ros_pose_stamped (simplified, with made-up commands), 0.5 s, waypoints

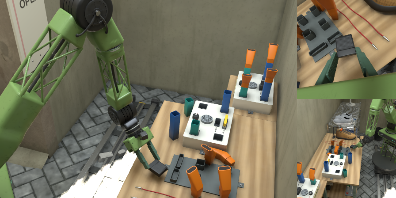R 699 -50 52, 24 -63 -74, -94 -35 0, 51. Base. Camera 239 -874 1049, 38 72 -58, 89 -46 1
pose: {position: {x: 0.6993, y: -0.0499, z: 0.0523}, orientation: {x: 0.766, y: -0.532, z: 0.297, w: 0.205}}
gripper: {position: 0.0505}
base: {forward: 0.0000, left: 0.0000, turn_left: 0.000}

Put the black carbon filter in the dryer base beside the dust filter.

pose: {position: {x: 0.7632, y: -0.0285, z: 0.0958}, orientation: {x: 0.628, y: -0.747, z: 0.142, w: 0.166}}
gripper: {position: 0.0398}
base: {forward: 0.0001, left: 0.0002, turn_left: 0.001}
